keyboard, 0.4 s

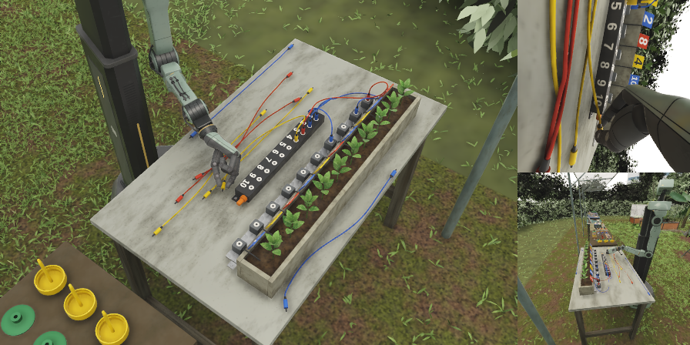R -113 1422 1121, -12 50 -86, 99 -2 -15, 0, tips 20 43 148, 22 71 150, 9 53 80, -13 50 71. Base. Camera 2270, 0 77 63, 100 0 0

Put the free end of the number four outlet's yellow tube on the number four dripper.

> d17 r33 w14 e2 index 0 -2 -1 ring 0 0 -1
